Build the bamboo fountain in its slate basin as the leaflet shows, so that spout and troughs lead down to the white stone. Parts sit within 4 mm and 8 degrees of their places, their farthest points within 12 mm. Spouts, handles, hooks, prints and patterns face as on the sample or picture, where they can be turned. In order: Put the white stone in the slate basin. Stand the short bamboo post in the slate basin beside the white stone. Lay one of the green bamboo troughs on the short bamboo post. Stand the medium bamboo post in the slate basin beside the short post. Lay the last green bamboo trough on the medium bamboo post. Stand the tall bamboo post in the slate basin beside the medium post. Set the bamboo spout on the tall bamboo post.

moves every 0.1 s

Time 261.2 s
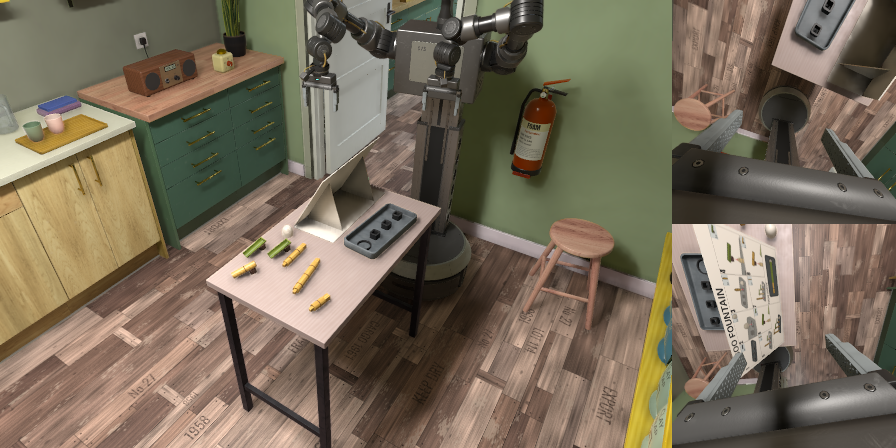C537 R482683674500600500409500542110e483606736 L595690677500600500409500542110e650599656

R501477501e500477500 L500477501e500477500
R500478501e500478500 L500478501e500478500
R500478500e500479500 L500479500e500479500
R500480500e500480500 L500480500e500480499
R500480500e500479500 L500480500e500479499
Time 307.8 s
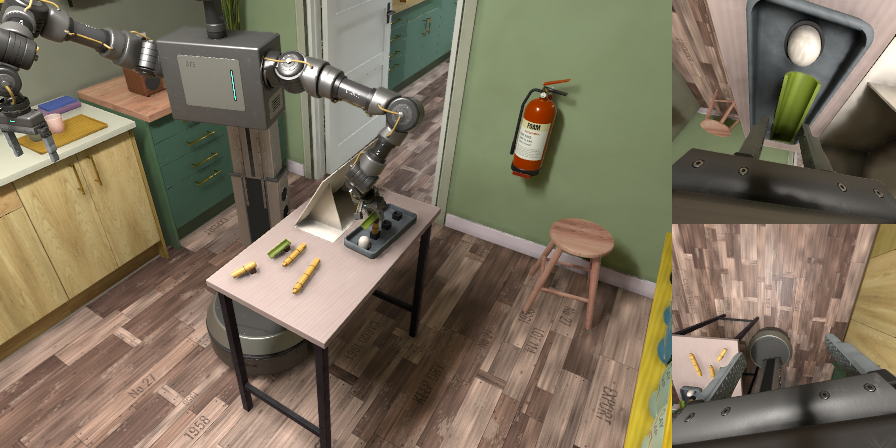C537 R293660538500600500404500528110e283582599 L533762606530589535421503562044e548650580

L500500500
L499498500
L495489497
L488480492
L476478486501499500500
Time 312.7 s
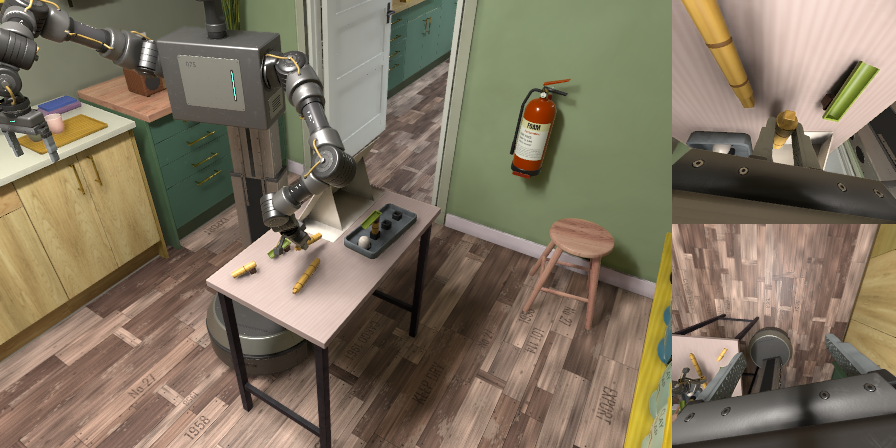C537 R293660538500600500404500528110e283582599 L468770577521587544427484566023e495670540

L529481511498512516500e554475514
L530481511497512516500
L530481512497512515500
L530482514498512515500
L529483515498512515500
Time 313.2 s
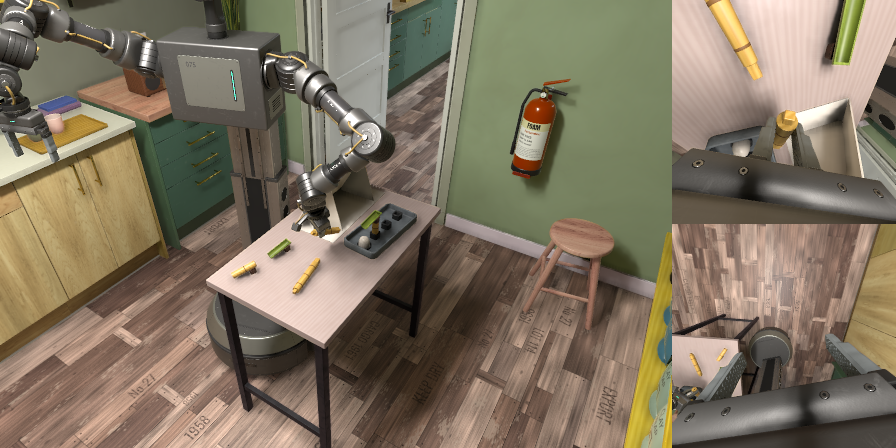C537 R293660538500600500404500528110e283582600 L483761583505593537450470581023e523658551

L528483516498512516500
L527483517497512516500
L526483520497512516500
L525484522498512516500
L524484524498513516500
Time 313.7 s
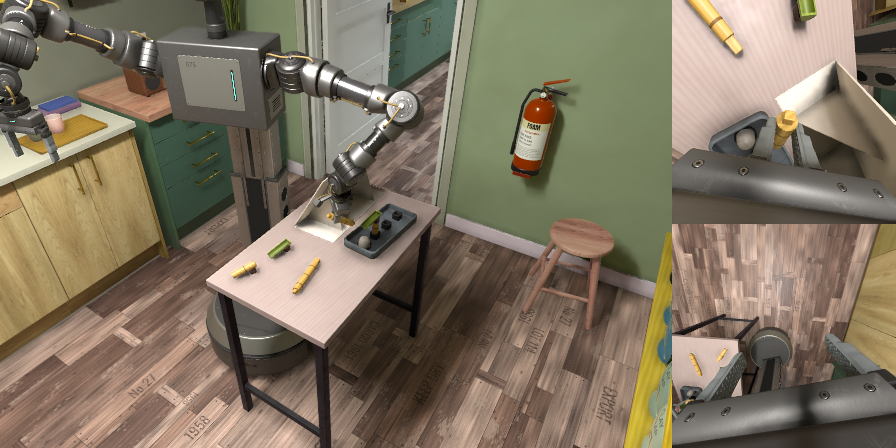C537 R293660538500600500404500528110e283582599 L496752593486593534477464590023e547645576

L523485526497513516500
L521486529497512516500
L519487530497512516500
L519488531498512515500
L521489531498513515500
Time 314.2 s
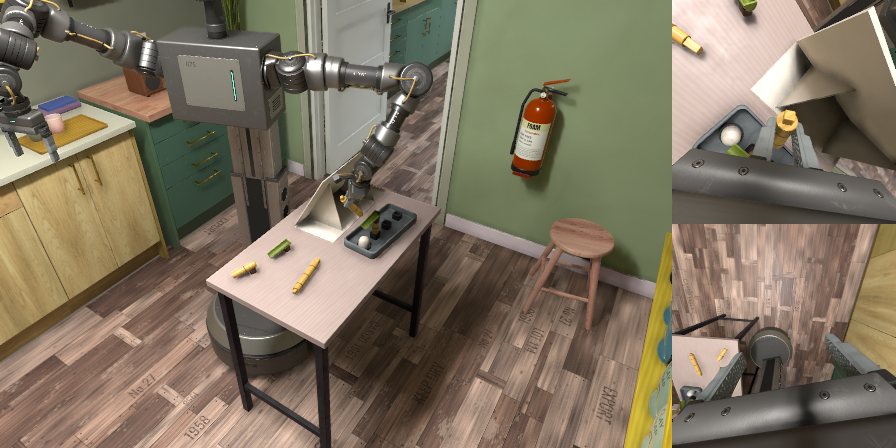C537 R293660538500600500404500528110e283582600 L506745608468588534507466594023e557634602

L523491529498513516500
L526494526497512516500
L530497522497512516500
L533500518497512515500
L535504511498513515500e499502487
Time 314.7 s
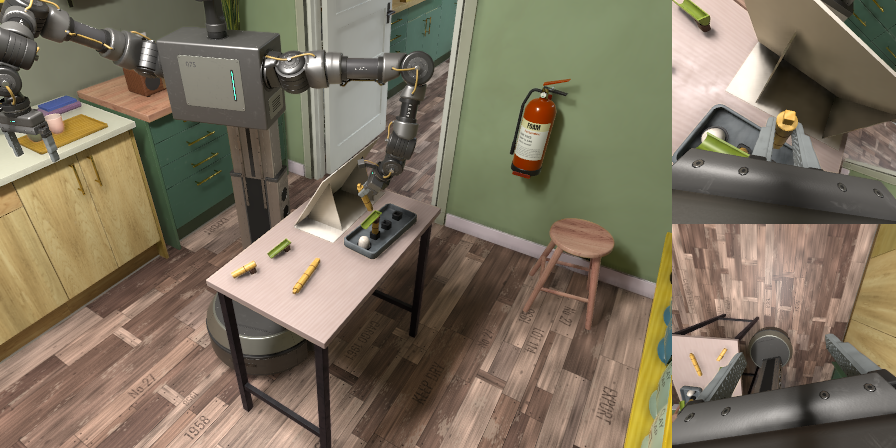C537 R293660538500600500404500528110e283582600 L521743620452579538535477591023e559627612

L535507506498513515500e497510476
L536509502498513516500e495516468
L535510500497512516500e494522467
L532512500497511515500
L528512501498511513500
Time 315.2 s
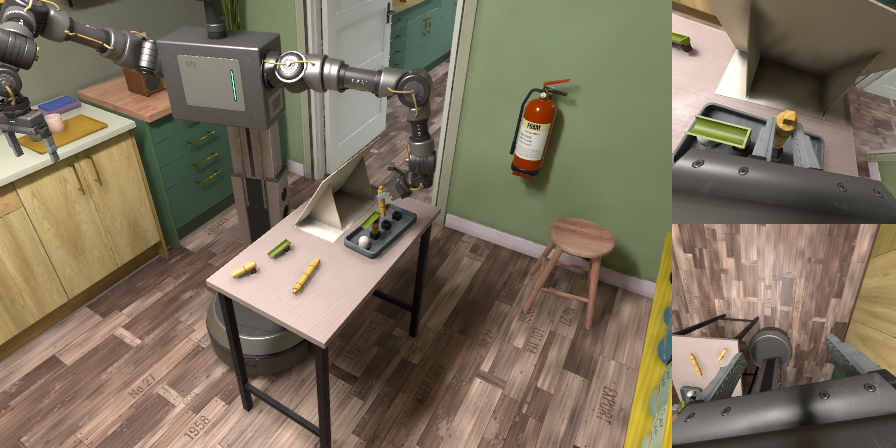C537 R293660538500600500404500528110e283582600 L539748620441566547558494581023e556636597

L521512501499508509500
L514511500499506506500
L507507500499503503500
L502503501
hold
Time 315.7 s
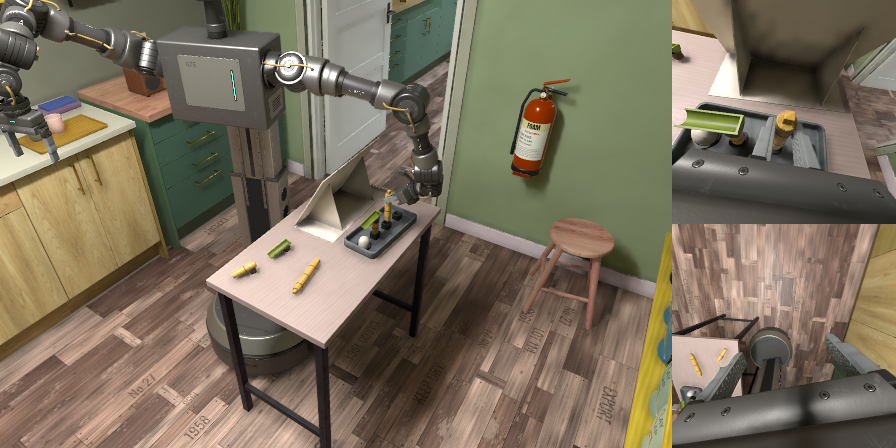C537 R293660538500600500404500528110e283582600 L544752621440562550564500577023e553646590

hold
hold
hold
L500503499500500501500
L499505499500500502500
L499508500
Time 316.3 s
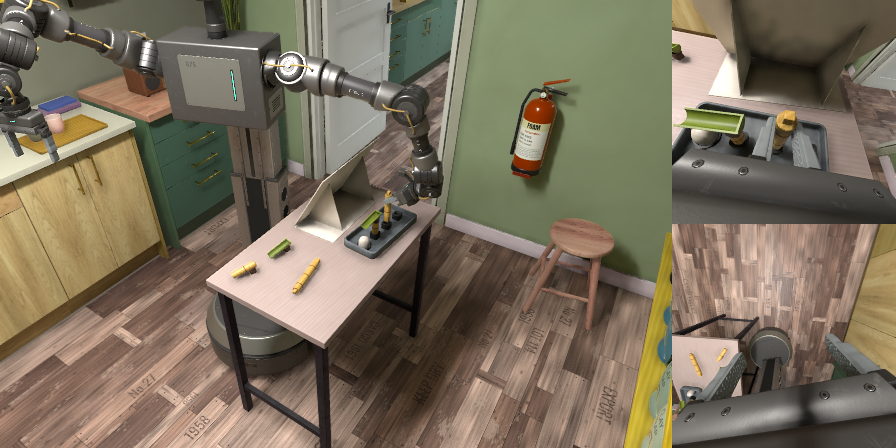C537 R293660538500600500404500528110e283582599 L544753620439561550564501577023e553648590

L499509501
L500509500
L500509500
L500509500
L499511500e498511502
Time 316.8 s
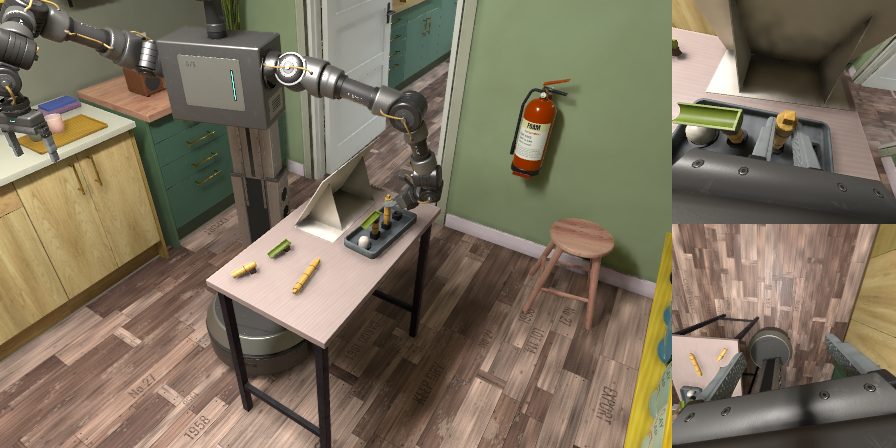C537 R293660538500600500404500528110e283582599 L544757621438561550563501577023e551652589

L499512500e498512502
L499513500
L500512500
L499512500
hold
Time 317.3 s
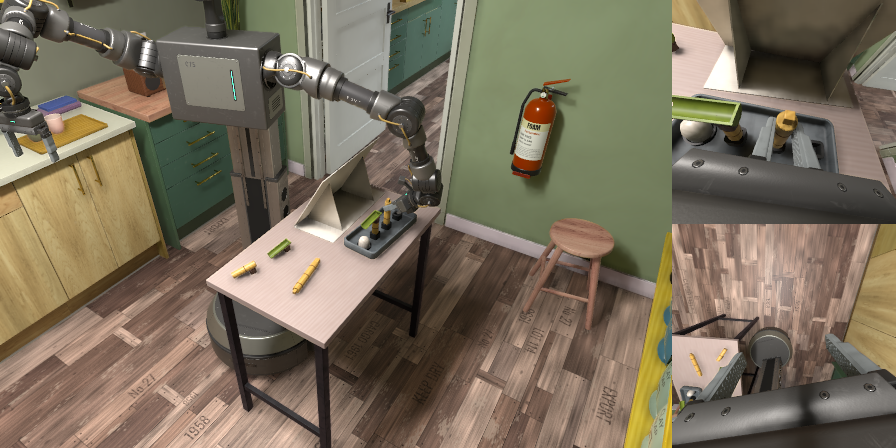C537 R293660538500600500404500528110e283582599 L544761621438560550563501577023e550657589

hold
hold
hold
L500505500
L499501500499501500515
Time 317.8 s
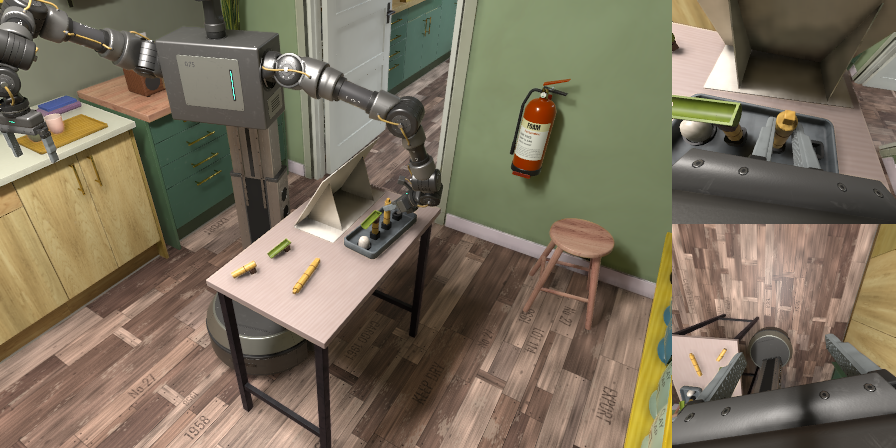C537 R292661538500600500404500528110e283582599 L543761621438561550563500577023e550657589

hold
hold
L499500500500500500500
L500496499
L503487496500499499500
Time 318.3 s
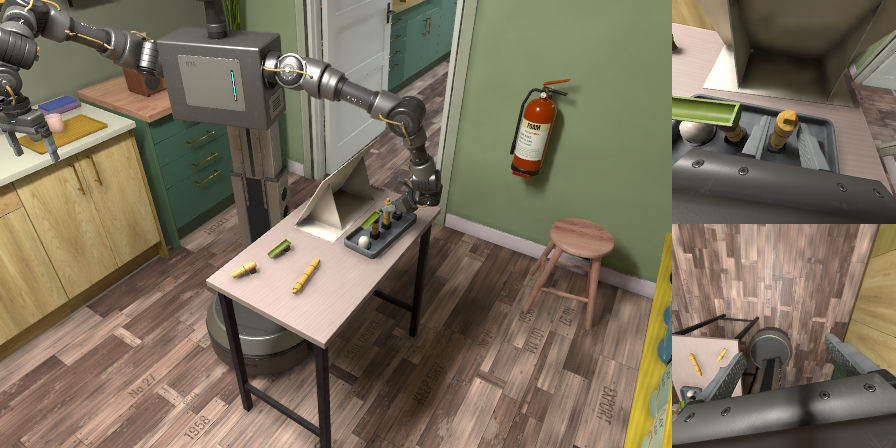C537 R293660538500600500404500528110e283582599 L543761621439561550564501577038e551656589

L507477493500498498500
L509465490500494494500
L507458487500489491500
L497457483500486489500
L483463478500485488500
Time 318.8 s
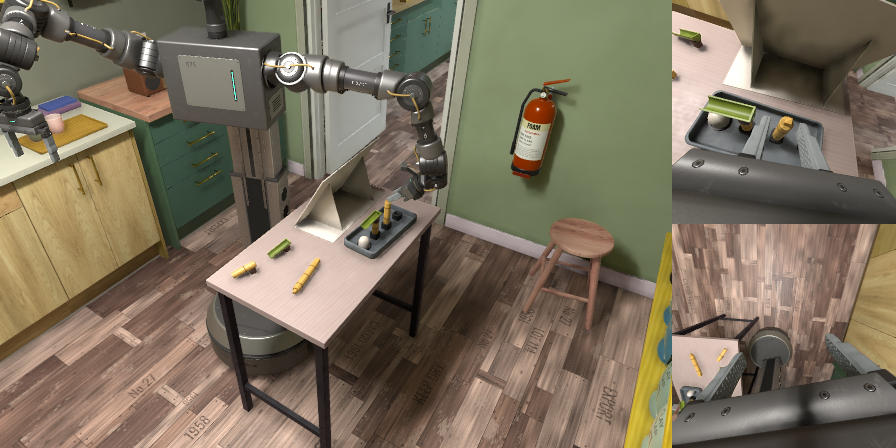C537 R293660538500600500404500528110e283582599 L546744615440568542553494585038e556635597

L468476474501485488500
L459490471501485488500
L455500470500485488500
L454504469500485488500
L454506471500485488500
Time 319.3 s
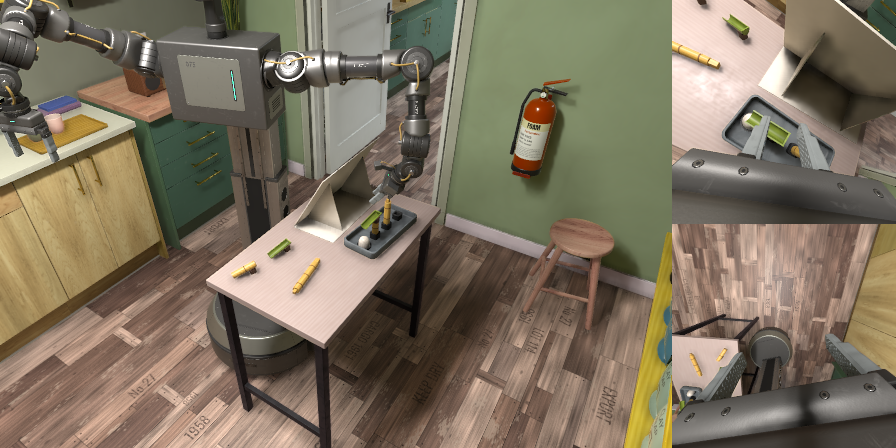C537 R293660538500600500404500528110e283582599 L527739601448581528527484595038e558623608

L452508472500485488500
L453509474500485488500
L453510474500485488520
L452511475500485488500
L453512478500485488500
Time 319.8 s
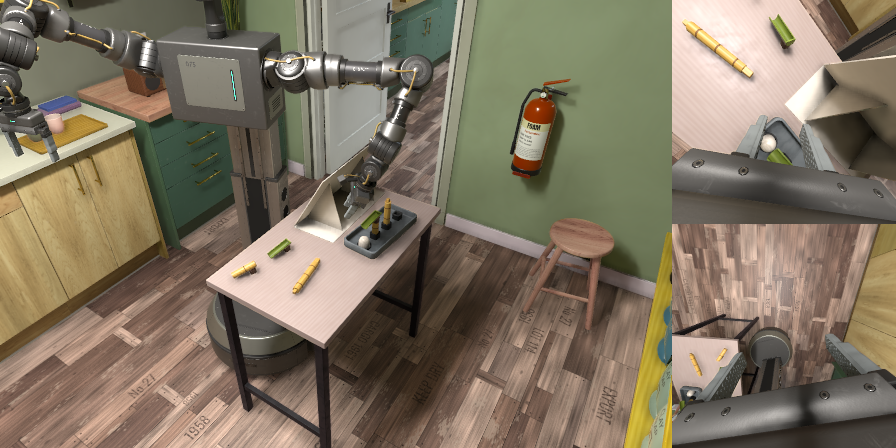C537 R293660538500600500404500528110e283582600 L503743587461591516498481598053e557630601

L452513480499485487500
L452514484499485487500
L450516489500485487500
L451518493500485488500e461545438
L451521500500485488500e449549435
